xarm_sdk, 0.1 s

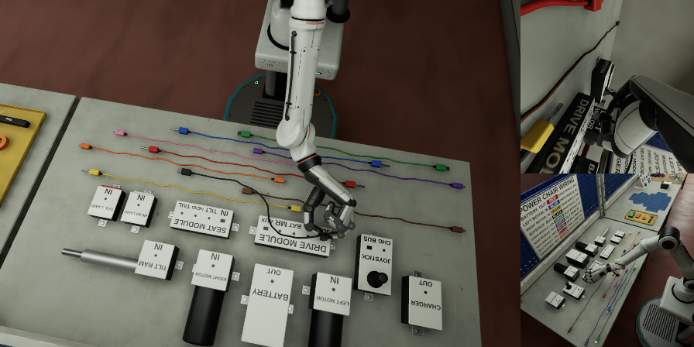R 777 197 932, 92 -3 -39, 5 100 4, 4, tips 24 48 154, 25 83 156, 9 64 89, -14 60 80, -31 59 72. Base. Camera 968 47 1790, -37 -6 -93, -18 98 1
arm.set_servo_cartesian([777.4, 197.4, 932.0, 174.6, 66.9, 172.3])
arm.set_gripper_position(23)
arm.move_thumb(24.4, 48.2, 154.0)
arm.move_index(25.5, 82.8, 156.5)
arm.move_middle(9.1, 63.7, 89.3)
arm.move_ring(-14.4, 60.1, 79.9)
arm.move_little(-31.2, 59.4, 72.4)
base.move(0.0, 0.0, 0.0)

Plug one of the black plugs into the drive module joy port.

arm.set_servo_cartesian([777.4, 197.4, 929.9, 174.9, 67.0, 172.4])
arm.set_gripper_position(0)
arm.move_thumb(26.5, 64.3, 146.8)
arm.move_index(28.3, 66.9, 148.1)
arm.move_ring(-14.8, 60.4, 79.8)
arm.move_little(-30.3, 58.7, 73.1)
base.move(0.0, 0.2, 0.0)
